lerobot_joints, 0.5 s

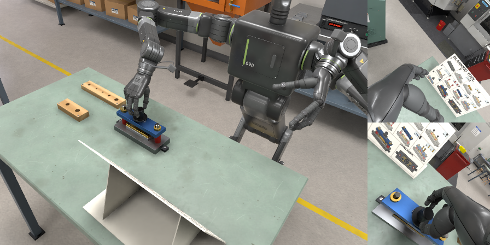R joints 101 71 -105 120 61 -58 53, 453 -287 136, 0 0 -100, 99 10 0, 41, tips 15 19 124, 24 74 126, 6 75 126, -10 40 66, -21 40 59. L joints 69 60 -25 138 69 -102 145, 405 215 370, 57 -68 -47, -55 -73 40, 96, tips 15 12 123, 21 -106 124, 4 -106 125, -13 -107 122, -28 -104 102. Torso joints 347. Base. Camera 1087 369 816, -63 -45 -63, -61 79 5
{"right_j1.pos": 101.1, "right_j2.pos": 70.7, "right_j3.pos": -105.5, "right_j4.pos": 120.2, "right_j5.pos": 61.1, "right_j6.pos": -58.2, "right_j7.pos": 53.0, "right_grip.pos": 42, "right_thumb_x.pos": 14.8, "right_thumb_y.pos": 18.9, "right_thumb_z.pos": 124.3, "right_index_x.pos": 24.0, "right_index_y.pos": 74.4, "right_index_z.pos": 125.8, "right_middle_x.pos": 6.0, "right_middle_y.pos": 74.8, "right_middle_z.pos": 125.5, "right_ring_x.pos": -10.3, "right_ring_y.pos": 39.9, "right_ring_z.pos": 65.5, "right_little_x.pos": -21.4, "right_little_y.pos": 39.6, "right_little_z.pos": 58.8, "left_j1.pos": 68.7, "left_j2.pos": 59.6, "left_j3.pos": -25.5, "left_j4.pos": 138.4, "left_j5.pos": 68.5, "left_j6.pos": -102.3, "left_j7.pos": 144.6, "left_grip.pos": 100, "left_thumb_x.pos": 15.0, "left_thumb_y.pos": 12.0, "left_thumb_z.pos": 123.1, "left_index_x.pos": 21.1, "left_index_y.pos": -105.6, "left_index_z.pos": 124.2, "left_middle_x.pos": 4.0, "left_middle_y.pos": -106.2, "left_middle_z.pos": 125.3, "left_ring_x.pos": -12.6, "left_ring_y.pos": -106.9, "left_ring_z.pos": 121.5, "left_little_x.pos": -28.2, "left_little_y.pos": -104.4, "left_little_z.pos": 102.2, "t1.pos": 347.0, "forward.pos": 0.0, "left.pos": 0.0, "turn_left.pos": 0.0}

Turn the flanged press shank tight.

{"right_j1.pos": 108.6, "right_j2.pos": 74.9, "right_j3.pos": -104.7, "right_j4.pos": 122.5, "right_j5.pos": 65.0, "right_j6.pos": -60.7, "right_j7.pos": 48.9, "right_grip.pos": 43, "right_thumb_x.pos": 15.0, "right_thumb_y.pos": 19.0, "right_thumb_z.pos": 124.3, "right_index_x.pos": 24.1, "right_index_y.pos": 74.6, "right_index_z.pos": 125.8, "right_middle_x.pos": 5.9, "right_middle_y.pos": 75.1, "right_middle_z.pos": 125.5, "right_ring_x.pos": -10.4, "right_ring_y.pos": 40.7, "right_ring_z.pos": 65.2, "right_little_x.pos": -20.8, "right_little_y.pos": 39.5, "right_little_z.pos": 59.7, "left_j1.pos": 69.0, "left_j2.pos": 59.5, "left_j3.pos": -25.5, "left_j4.pos": 138.4, "left_j5.pos": 68.7, "left_j6.pos": -102.5, "left_j7.pos": 144.6, "left_grip.pos": 100, "left_thumb_x.pos": 15.0, "left_thumb_y.pos": 11.9, "left_thumb_z.pos": 123.1, "left_index_x.pos": 21.1, "left_index_y.pos": -105.6, "left_index_z.pos": 124.2, "left_middle_x.pos": 4.0, "left_middle_y.pos": -106.2, "left_middle_z.pos": 125.3, "left_ring_x.pos": -12.6, "left_ring_y.pos": -106.9, "left_ring_z.pos": 121.5, "left_little_x.pos": -28.2, "left_little_y.pos": -104.4, "left_little_z.pos": 102.2, "t1.pos": 346.0, "forward.pos": 0.0, "left.pos": 0.0, "turn_left.pos": 0.0}
